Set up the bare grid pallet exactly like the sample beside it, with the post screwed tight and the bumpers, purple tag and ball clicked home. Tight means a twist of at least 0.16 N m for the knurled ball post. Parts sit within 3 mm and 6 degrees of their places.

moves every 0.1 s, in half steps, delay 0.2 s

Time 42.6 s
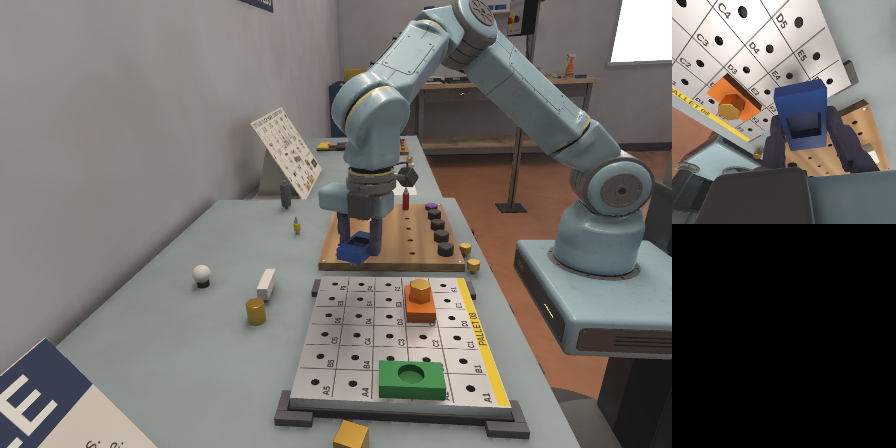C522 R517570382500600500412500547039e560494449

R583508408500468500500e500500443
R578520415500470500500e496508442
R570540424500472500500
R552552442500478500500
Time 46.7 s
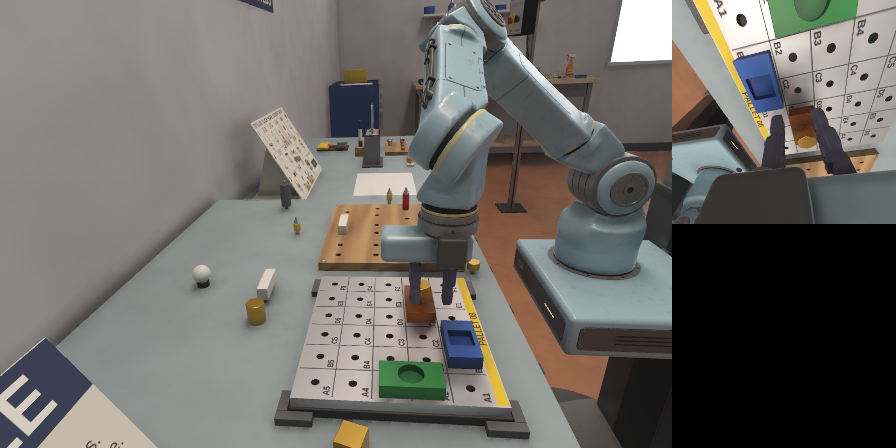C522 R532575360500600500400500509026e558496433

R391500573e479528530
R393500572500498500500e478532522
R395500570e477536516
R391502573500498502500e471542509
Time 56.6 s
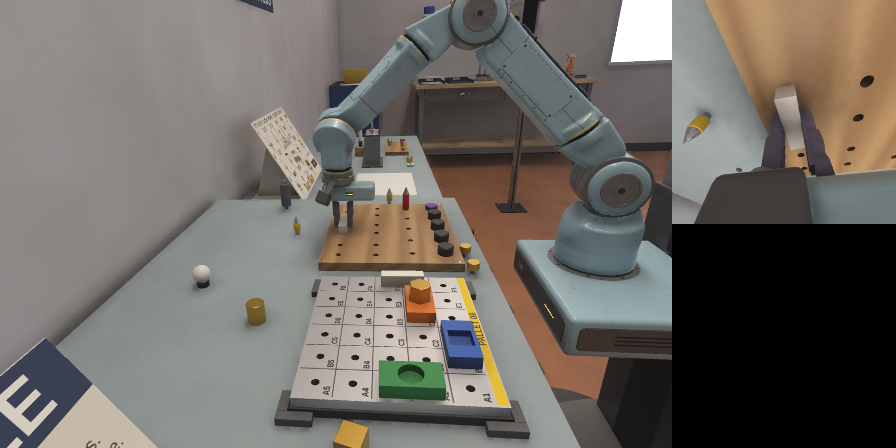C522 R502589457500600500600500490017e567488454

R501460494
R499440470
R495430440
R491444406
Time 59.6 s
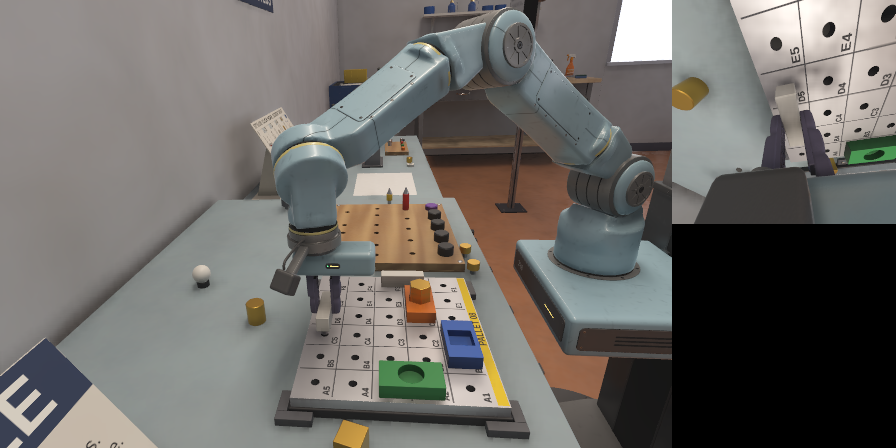C522 R495583367501600499600499490016e559502408

R500510500
R500508500
R500506500
hold
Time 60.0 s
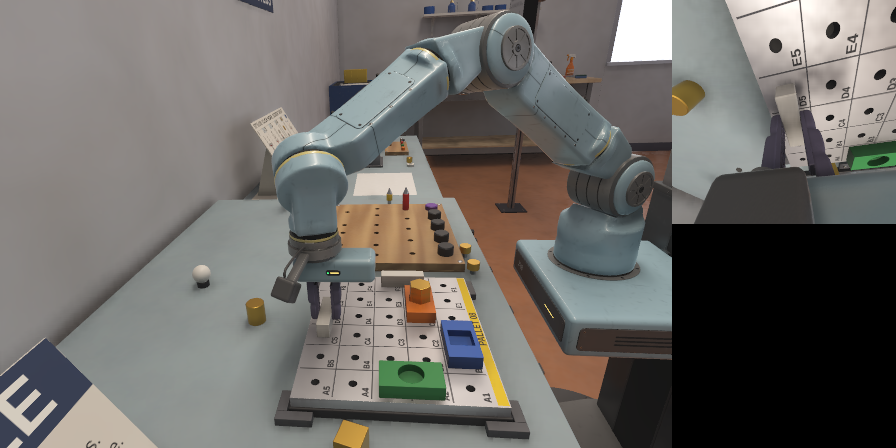C522 R495586368501600500600499490016e559502408

hold
R500502500498500500510
R500502500498500500506
hold
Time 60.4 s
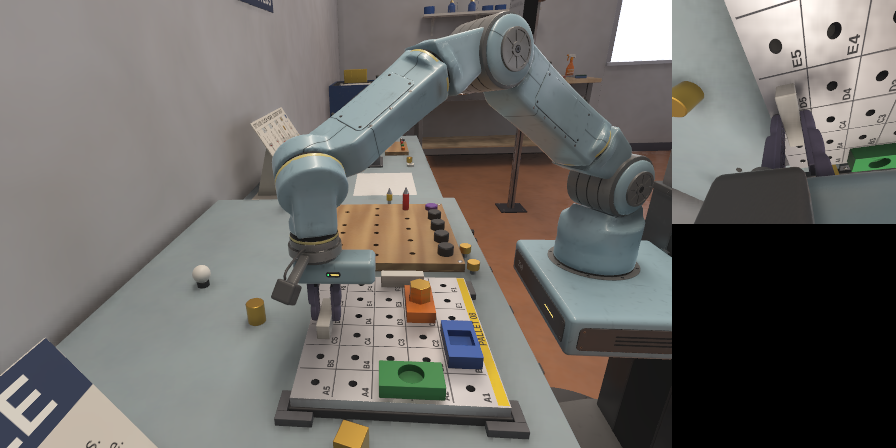C522 R495586368501600500600499490017e559503408

hold
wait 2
R498498500
R498494500
R498480500
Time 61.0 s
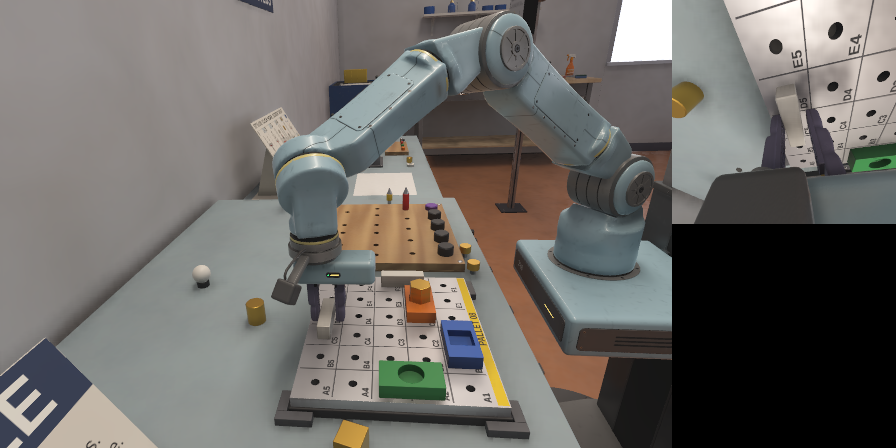C522 R495586368501600499600499490023e559503408

R503462504500496500500
R520450519500484500500
R541450537502468500515
R565468557502448500500
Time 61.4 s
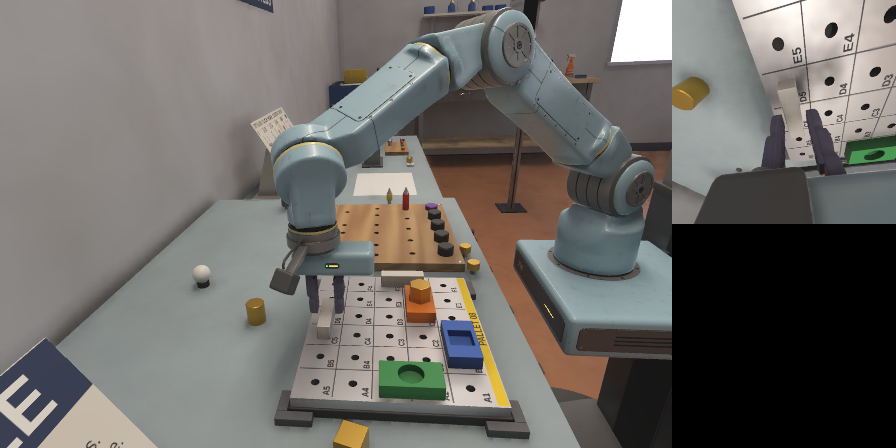C522 R495582368501600499600499492023e560501409

R584490572500432500500
R595500584500424500500
R597500584500424500500e560440574
R601502583502424500500e566446571
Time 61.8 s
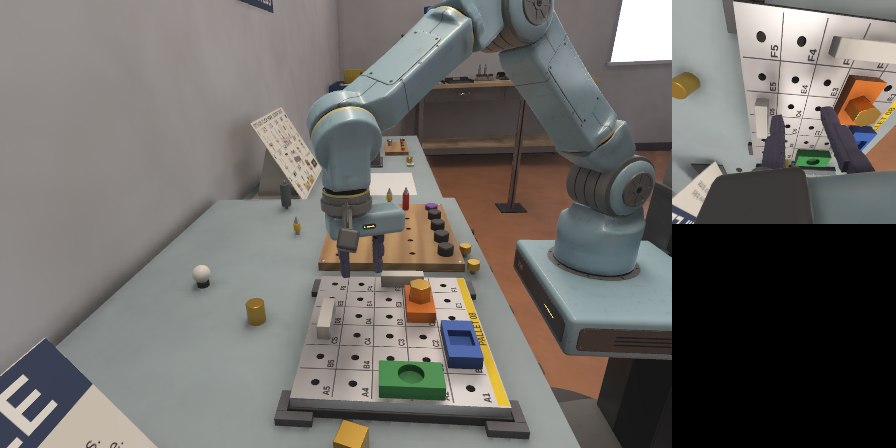C522 R508575380500600500596500529038e570486420

R604500589502422500500
R606500589502420500500
R601504587502422498500
R587520576502434498500
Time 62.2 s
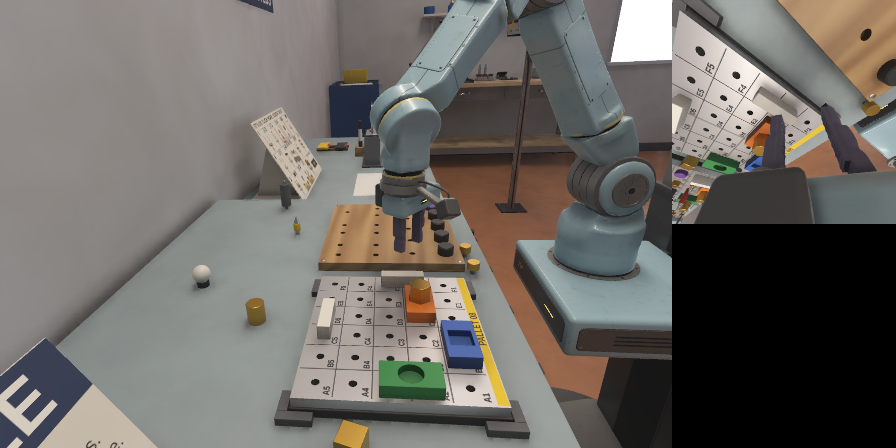C522 R530575399500600500563500577038e585474435

R570538562500448500500
R543538537500468500500
R519528515
R503516504502498498500
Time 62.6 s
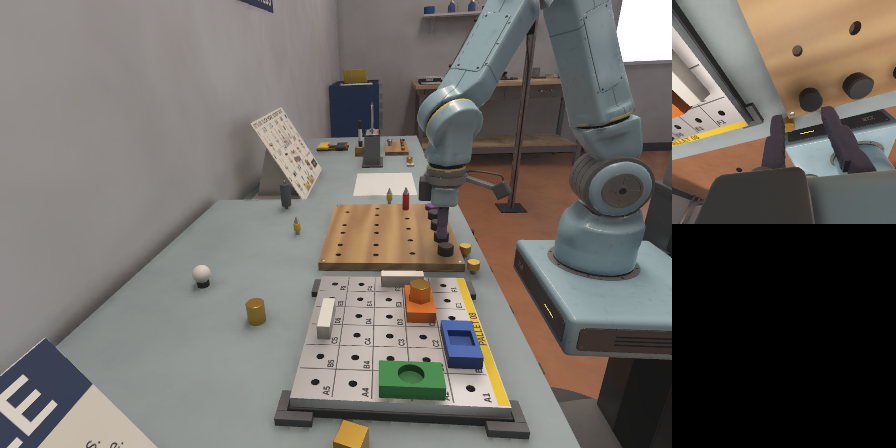C522 R549579416500600500517500598038e599468443

hold
R500500500500500500500
hold
hold
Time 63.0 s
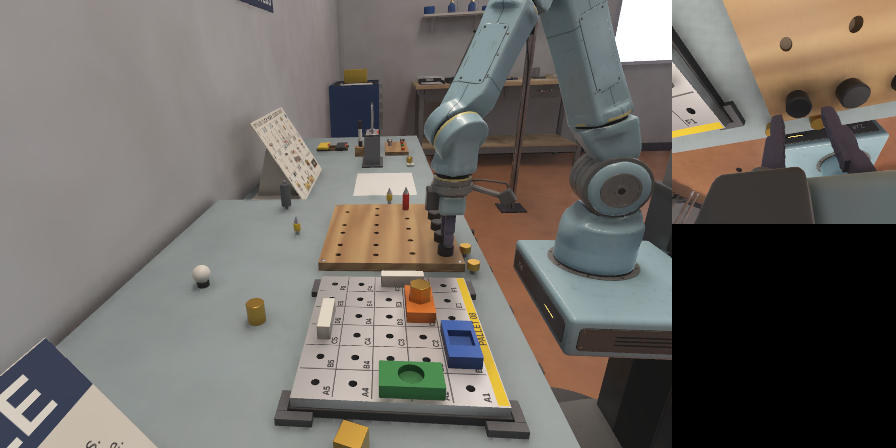C522 R552583418500600500511500599038e597468443

R498510500
R498522502
R498528502
R500526500
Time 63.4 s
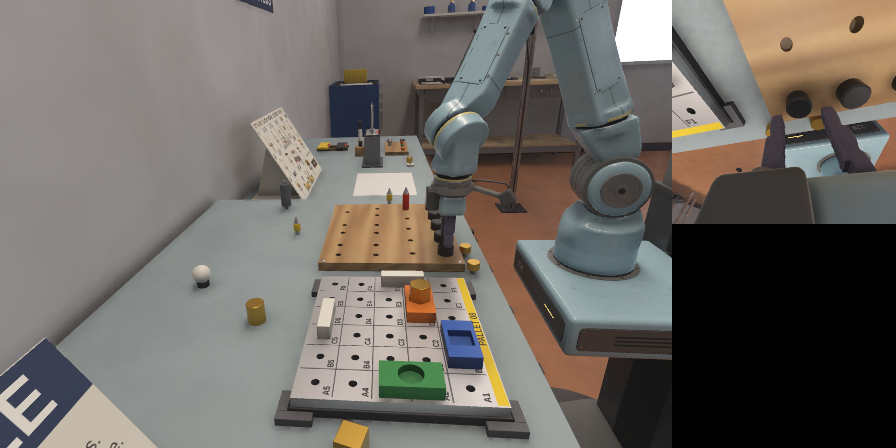C522 R552584418500600500511500599038e596469443

R500520502
R501510506
hold
hold
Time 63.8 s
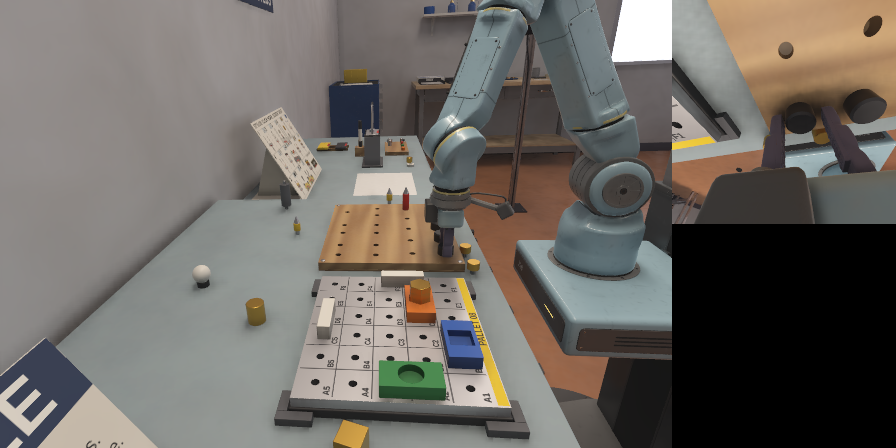C522 R552589418500600500511500599038e591471443

R500500500500500500483
hold
hold
hold
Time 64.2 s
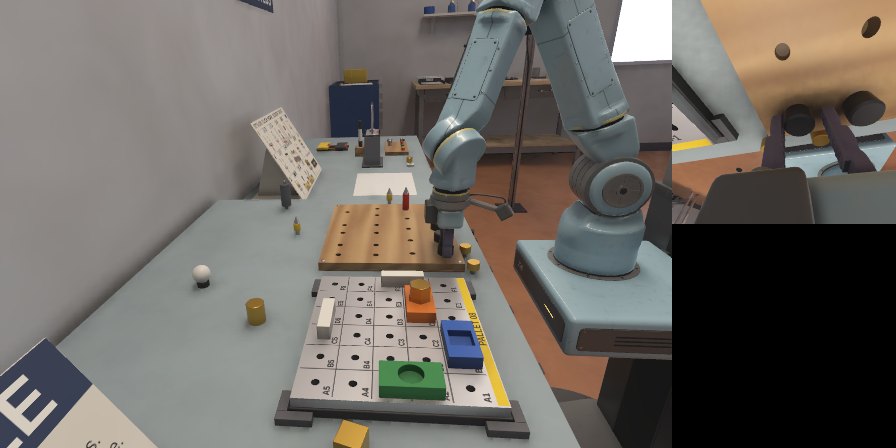C522 R552590419500600500511500599038e591471443

hold
hold
hold
R500500500500500500490
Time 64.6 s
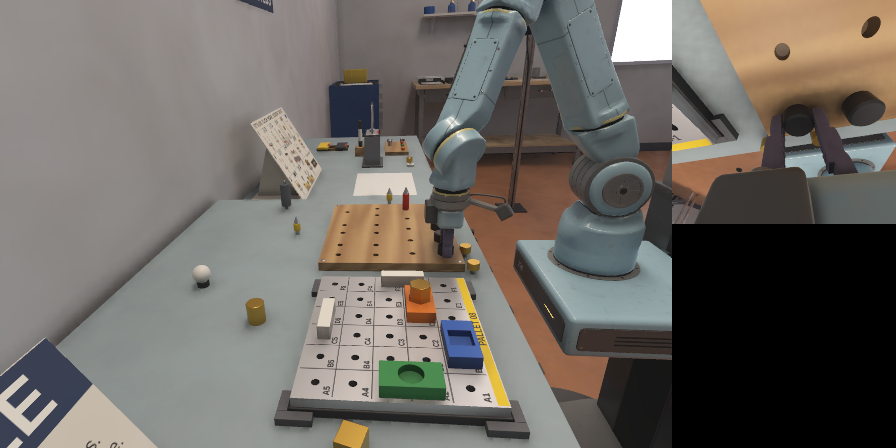C522 R552590419500600500511500599028e591471443

hold
hold
hold
hold
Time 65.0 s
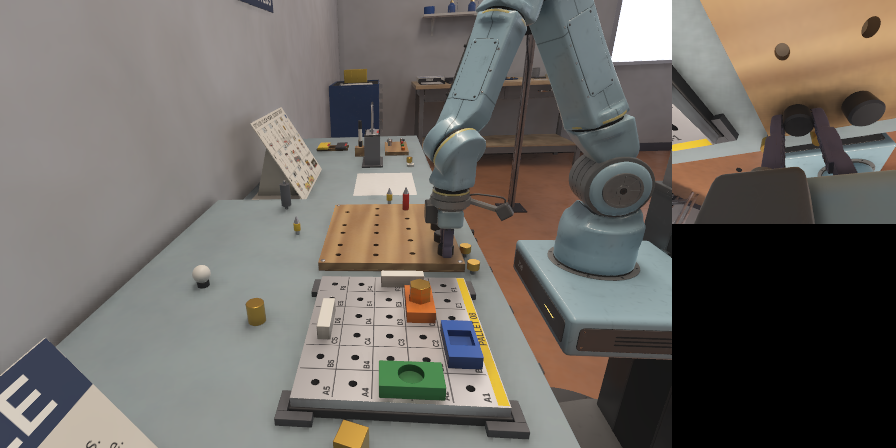C522 R552590419500600500511500599028e591471443

R500484500
R497462496500498500500
R486440478500486500500
R471430454500472500500
R455434429500454500500
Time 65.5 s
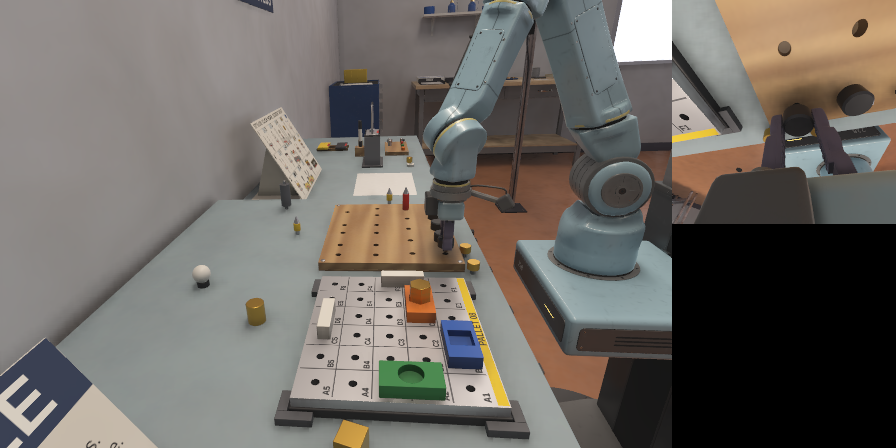C522 R551584418500600500509500600028e595469444

R443444409500440500500e460516493
R435468398500434500500
R432488396500430500500
R433502398500432500500
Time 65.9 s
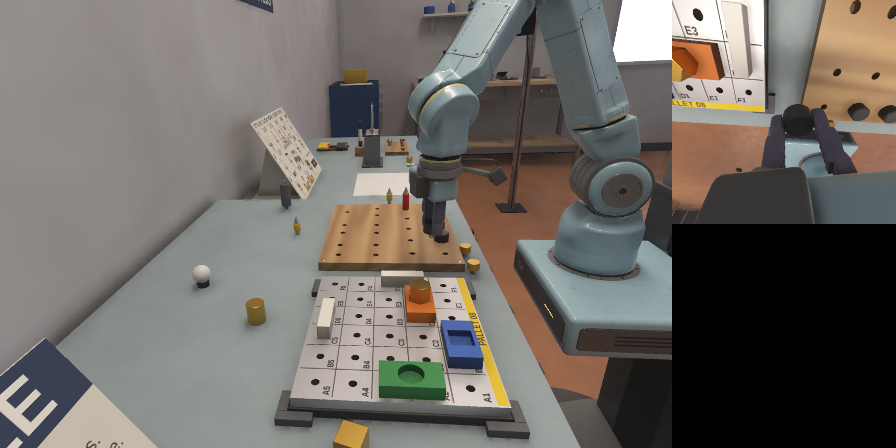C522 R541570401500600500472500596028e594469442

R433502398500432500500
R431502401500432500500
R431500401498432500500
R429502401498432500500
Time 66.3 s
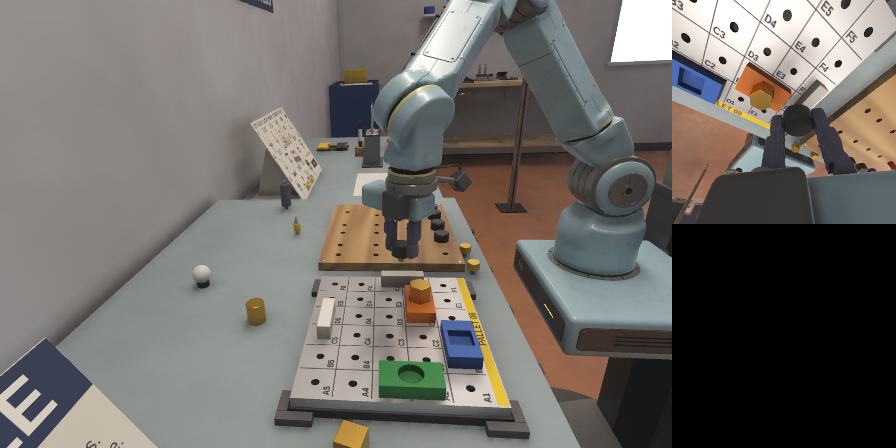C522 R526570379500600501428500569028e576480436

R432502405500434502500
R432508407500436502500
R433516413500440500500
R440534426500446500500
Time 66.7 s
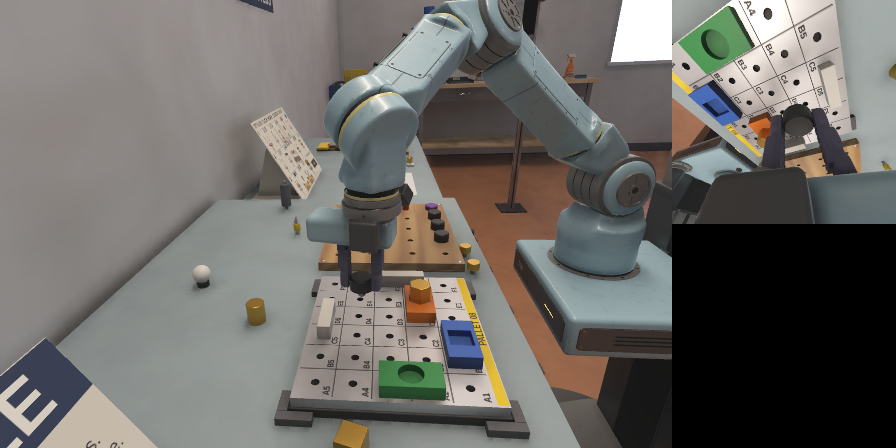C522 R511570357500600500403500524028e561495422

R449554434498454500500
R467552455498470502500
R485534484500488502500
R496516499
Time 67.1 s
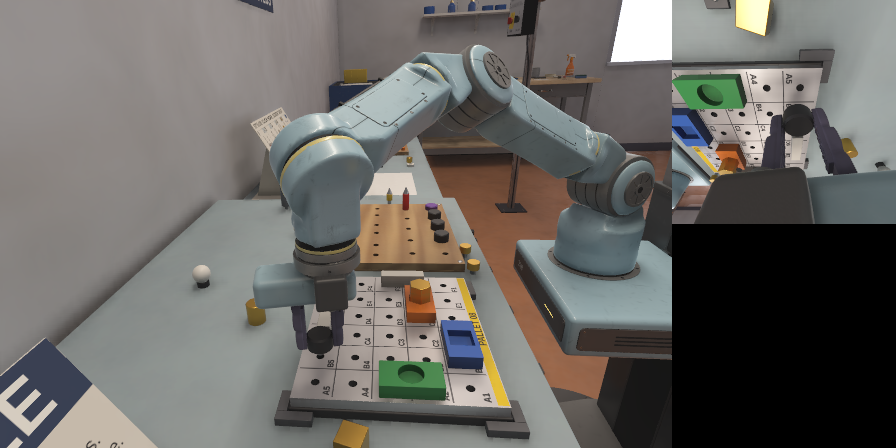C522 R499579341501600500401501487028e552514405

hold
hold
hold
hold
R500508500
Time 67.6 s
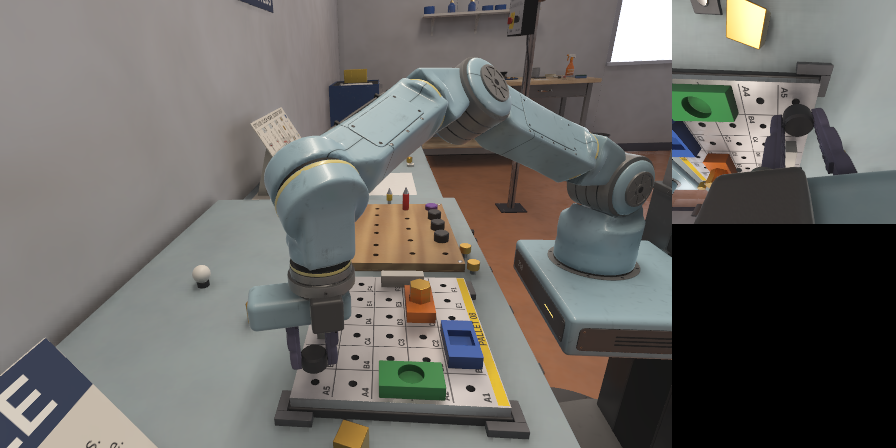C522 R498582341500600500401500484028e551518402

R498516500
R498516500
R500512500
R500510500
R500510500
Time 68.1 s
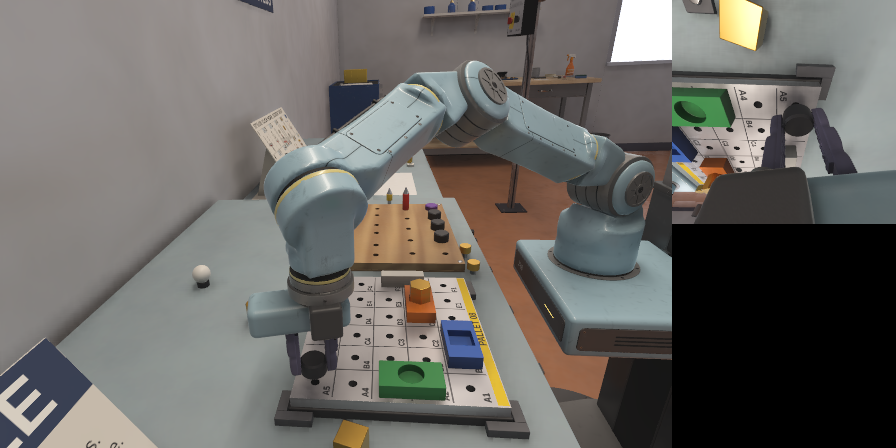C522 R498584341500600500401500484028e550519402

R500508500
R500508500
R500510500
R500510500
